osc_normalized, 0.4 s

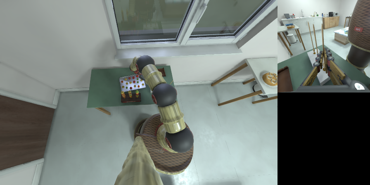R 512 118 154, -33 -88 -35, -94 35 -1, 4. Base. Camera 35 207 1083, 35 6 -93, 18 -98 0

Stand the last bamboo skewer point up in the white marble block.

[0.001, 0.000, -0.055, 0.000, 0.000, 0.000, 1.00, 0.000, 0.000, 0.000]
